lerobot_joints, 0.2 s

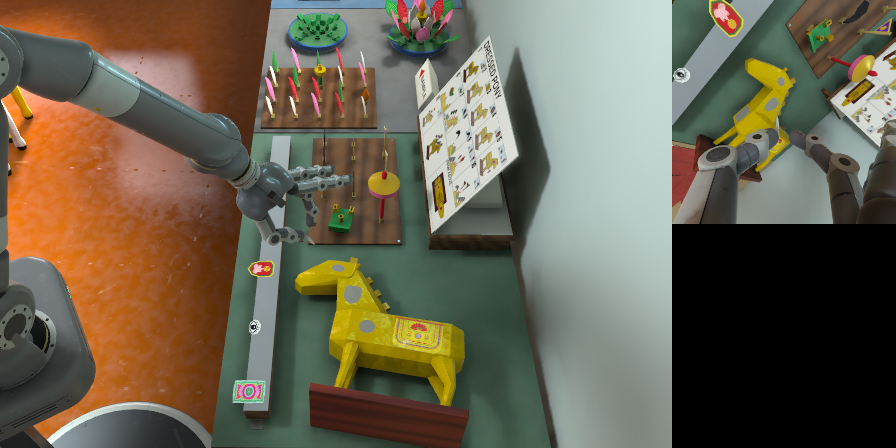R joints -39 22 -28 124 -42 17 32, 612 40 270, 47 -22 -86, 87 27 41, 13, tips 0 -19 176, 30 125 157, 0 17 178, -30 125 157. Torso joints 791. Base. Camera 279 -698 1266, 31 55 -78, 87 -50 -1
{"j1.pos": -38.6, "j2.pos": 22.0, "j3.pos": -28.3, "j4.pos": 123.7, "j5.pos": -41.5, "j6.pos": 17.4, "j7.pos": 31.5, "grip.pos": 8, "thumb_x.pos": 0.0, "thumb_y.pos": -19.2, "thumb_z.pos": 175.5, "index_x.pos": 30.3, "index_y.pos": 124.6, "index_z.pos": 157.0, "middle_x.pos": 0.0, "middle_y.pos": 16.8, "middle_z.pos": 177.9, "ring_x.pos": -30.3, "ring_y.pos": 124.7, "ring_z.pos": 157.0, "t1.pos": 790.6, "forward.pos": 0.0, "left.pos": 0.0, "turn_left.pos": 0.0}

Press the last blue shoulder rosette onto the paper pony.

{"j1.pos": -25.7, "j2.pos": 21.1, "j3.pos": -18.8, "j4.pos": 122.1, "j5.pos": -31.2, "j6.pos": 17.3, "j7.pos": 14.4, "grip.pos": 9, "thumb_x.pos": 0.0, "thumb_y.pos": -19.1, "thumb_z.pos": 175.9, "index_x.pos": 30.3, "index_y.pos": 124.7, "index_z.pos": 157.0, "middle_x.pos": 0.0, "middle_y.pos": 17.1, "middle_z.pos": 178.0, "ring_x.pos": -30.3, "ring_y.pos": 124.5, "ring_z.pos": 156.7, "t1.pos": 790.8, "forward.pos": 0.1, "left.pos": 0.0, "turn_left.pos": 0.0}
